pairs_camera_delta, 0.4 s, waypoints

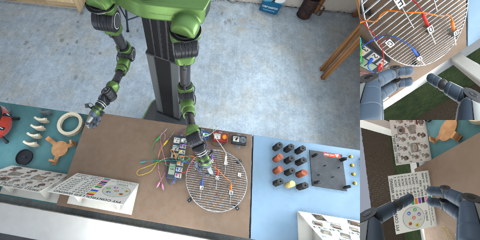R -545 47 1381, -46 86 24, 16 -19 97, 22, tips 0 -20 129, 12 20 131, -12 19 131. L 134 301 1310, 4 74 67, 67 48 -57, 23, tips 0 21 130, 12 -19 130, -12 -19 131. Base. Camera 2389, 0 -41 -91

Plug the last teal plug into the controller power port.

R: position x=-1 y=+0 z=+0 rotation rx=+0.0 ry=+0.0 rz=+0.0 grip=+1 thumb thumb_x=+0 thumb_y=+0 thumb_z=+0 index index_x=+0 index_y=+1 index_z=+0 middle middle_x=+0 middle_y=+0 middle_z=+0 | L: position x=-164 y=-21 z=+77 rotation rx=+10.2 ry=+3.7 rz=+13.3 grip=-1 thumb thumb_x=+0 thumb_y=+0 thumb_z=+0 index index_x=+0 index_y=+0 index_z=+0 middle middle_x=+0 middle_y=+0 middle_z=+0 | base forward=+0 left=+0 turn_left=+0.0
